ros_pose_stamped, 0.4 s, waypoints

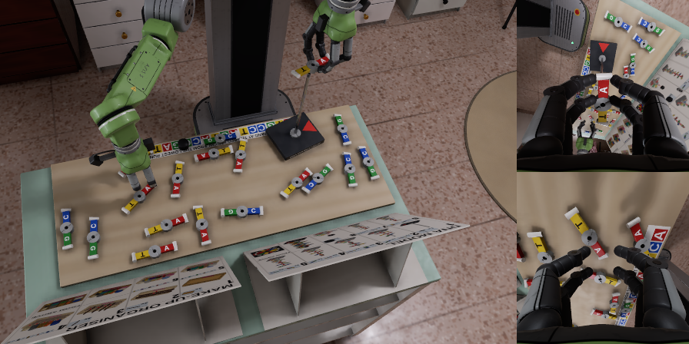R 492 -440 78, -1 5 -100, -99 -12 0, 33, tips 19 -25 146, 18 24 147, -18 24 147, -18 -24 147. L 430 17 314, 2 -9 -100, 94 33 -1, 18, tips 18 18 146, 18 -16 146, -18 -16 146, -18 18 146. Base. Camera 1078 -366 1063, -46 19 -87, 27 96 6
right_pose: {position: {x: 0.4919, y: -0.4400, z: 0.0782}, orientation: {x: -0.747, y: 0.664, z: 0.018, w: 0.014}}
right_gripper: {position: 0.0328}
right_thumb: {thumb_x: 0.0188, thumb_y: -0.0246, thumb_z: 0.1463}
right_index: {index_x: 0.0184, index_y: 0.0242, index_z: 0.1466}
right_middle: {middle_x: -0.0184, middle_y: 0.0242, middle_z: 0.1468}
right_ring: {ring_x: -0.0184, ring_y: -0.0242, ring_z: 0.1468}
left_pose: {position: {x: 0.4296, y: 0.0166, z: 0.3143}, orientation: {x: 0.578, y: 0.815, z: -0.029, w: 0.034}}
left_gripper: {position: 0.0179}
left_thumb: {thumb_x: 0.0177, thumb_y: 0.0175, thumb_z: 0.1456}
left_index: {index_x: 0.0184, index_y: -0.0164, index_z: 0.1457}
left_middle: {middle_x: -0.0184, middle_y: -0.0164, middle_z: 0.1458}
left_ring: {ring_x: -0.0184, ring_y: 0.0177, ring_z: 0.1460}
base: {forward: 0.0000, left: 0.0000, turn_left: 0.000}

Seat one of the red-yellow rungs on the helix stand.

right_pose: {position: {x: 0.4918, y: -0.4399, z: 0.0783}, orientation: {x: -0.747, y: 0.664, z: 0.018, w: 0.014}}
right_gripper: {position: 0.0326}
right_thumb: {thumb_x: 0.0188, thumb_y: -0.0240, thumb_z: 0.1455}
right_index: {index_x: 0.0184, index_y: 0.0248, index_z: 0.1473}
right_middle: {middle_x: -0.0184, middle_y: 0.0242, middle_z: 0.1469}
right_ring: {ring_x: -0.0184, ring_y: -0.0241, ring_z: 0.1468}
left_pose: {position: {x: 0.4262, y: 0.0153, z: 0.3014}, orientation: {x: 0.609, y: 0.792, z: -0.030, w: 0.032}}
left_gripper: {position: 0.0033}
left_thumb: {thumb_x: 0.0180, thumb_y: 0.0043, thumb_z: 0.1402}
left_index: {index_x: 0.0184, index_y: 0.0030, index_z: 0.1375}
left_middle: {middle_x: -0.0184, middle_y: 0.0036, middle_z: 0.1366}
left_ring: {ring_x: -0.0184, ring_y: -0.0035, ring_z: 0.1367}
